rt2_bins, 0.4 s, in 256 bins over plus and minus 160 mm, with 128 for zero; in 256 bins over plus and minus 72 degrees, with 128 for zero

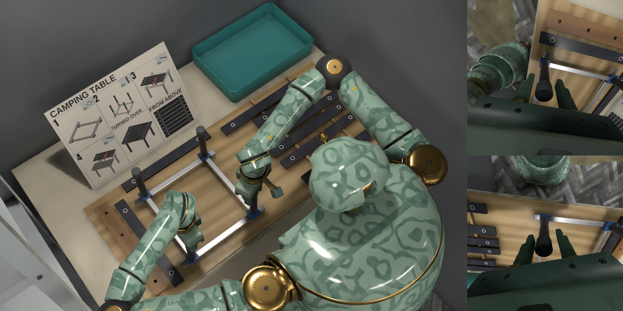R 345 44 172, 1 0 -100, -33 94 0, 42. L 349 266 171, 0 0 -100, 100 0 0, 42. Base. Camera -181 475 1557, 41 -29 -86, -62 -79 -3

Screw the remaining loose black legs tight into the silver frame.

0 128 128 128 128 128 129 213 128 128 127 128 128 129 213 128 128 128
